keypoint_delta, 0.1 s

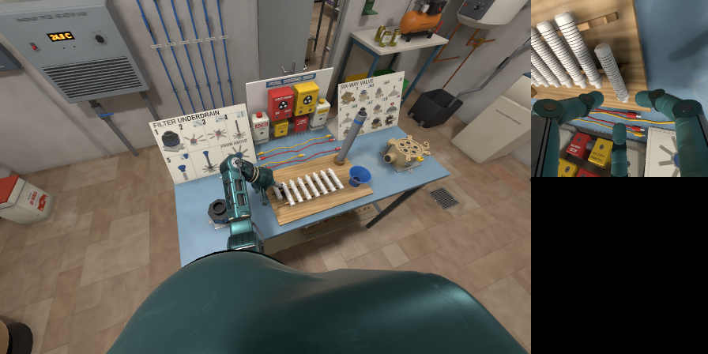R 18 693 453, 29 87 40, -90 11 43, 45, tips 0 -31 152, 26 15 152, -26 15 153. Base. Head -26 55. Camera 1639, 0 82 57, 100 0 0

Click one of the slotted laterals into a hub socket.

R496503505514496486513500501t500500500i500500500m500500500 B500500500
